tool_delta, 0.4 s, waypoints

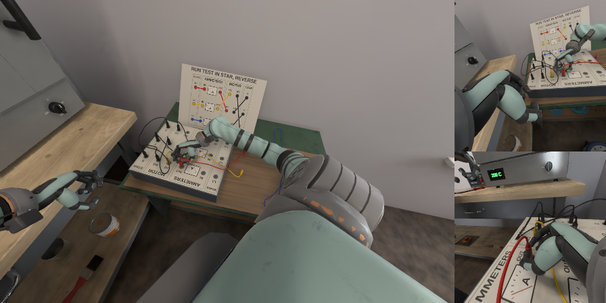R -122 505 313, -22 63 -75, -95 2 30, 4, tips 15 27 90, 15 51 91, 6 37 59. L -261 382 143, 46 88 11, 24 0 -97, 11, tips 14 -22 90, 14 -57 92, 6 -36 62. Base. Head -46 46. Camera 607, 9 79 61, 99 -11 0

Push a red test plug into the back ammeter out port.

R510498494500500500505t500498501i499504500m499500504 L500500500500500500499t500500500i500500500m500500500 B500500500 E500500
